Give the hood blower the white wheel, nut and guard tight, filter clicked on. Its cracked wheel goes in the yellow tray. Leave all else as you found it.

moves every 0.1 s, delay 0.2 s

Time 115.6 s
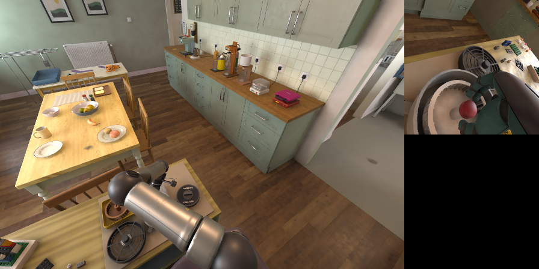C541 R436722353500600501457501410041t515519624i524575625m507575625r490540566l479539560e444612313

R501500500500437499500
R501499499500437499500
R501499499500436500500
R501499500500436500500
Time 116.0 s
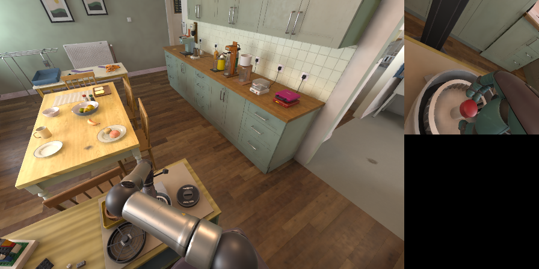C541 R436723353500600501534501406041t515519624i524575625m507575625r490540566l479539560e441620309

R501499500500436500500
R501499500500437499500
R502499499500437500500
R501499499501438500500
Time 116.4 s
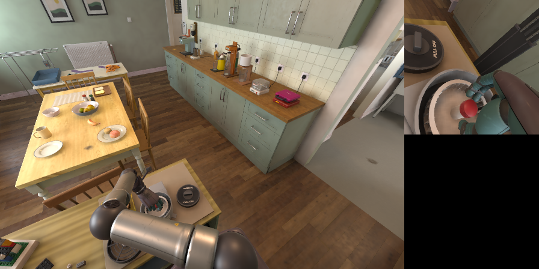C541 R436722353499600500591501458041t515519624i524575625m507575625r490540566l479539560e436623295

R502499499501445500500e496498443
R501499499501456500500e499504450
R502499500501473500500
hold
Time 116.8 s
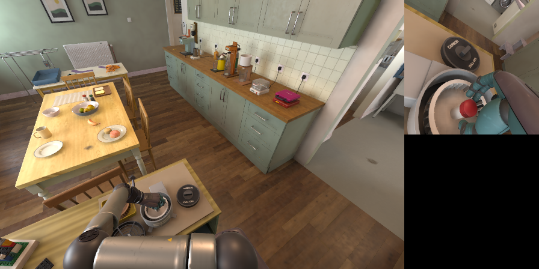C541 R436722354500600499596500530041t515519624i524575625m507575625r490540566l479539560e432621275

hold
hold
R502499499500500500500
hold
